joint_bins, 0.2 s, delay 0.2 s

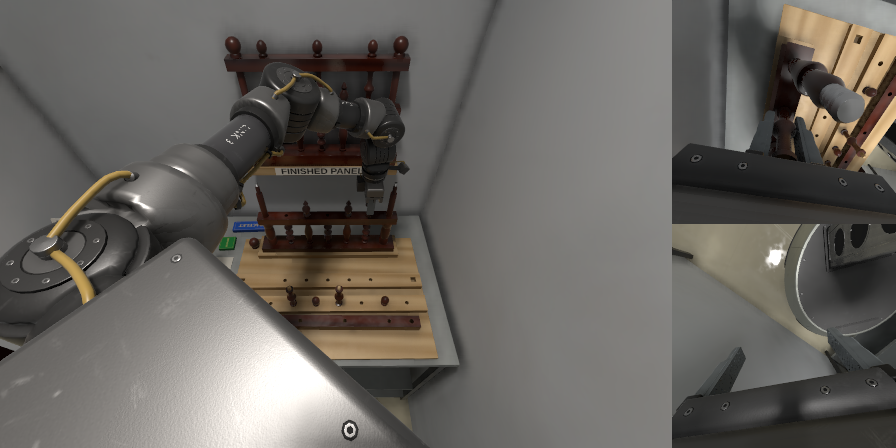R joints -32 27 -39 77 2 -34 46, 8 -299 621, 1 2 -100, 1 100 2, 110. L joints 88 28 -116 63 -65 10 77, 622 331 1008, 1 0 -100, -77 -64 -1, 26. Torso joints 919. Base. Head 39 50. Camera 107 47 1611, 50 41 -76, 63 -78 0

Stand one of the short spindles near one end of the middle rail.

128 128 128 127 128 129 128 255 131 131 130 135 126 126 131 92 128 128 128 128 128 128
